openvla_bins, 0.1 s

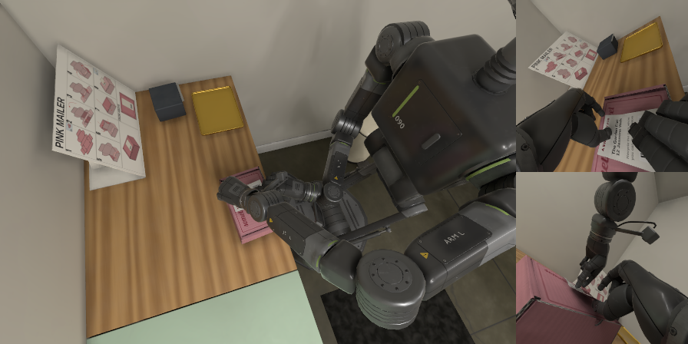R 9 59 817, -87 5 48, -46 -40 -79, 11, tips 16 26 124, 16 62 125, 6 44 71, -10 41 62, -21 40 56. L -80 72 818, -16 34 92, 75 65 -11, 13, tips 15 -27 125, 15 -67 125, 6 -44 75, -10 -40 66, -22 -39 60. Base. Camera 1665, 6 -43 -90

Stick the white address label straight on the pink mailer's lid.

131 127 129 128 128 128 32 128 128 128 128 128 128 128 128 128 128 127 127 128 128 128 128 128 128 128 128 128 49 128 128 128 128 128 128 128 128 128 128 128 128 128 128 128 128 128 128
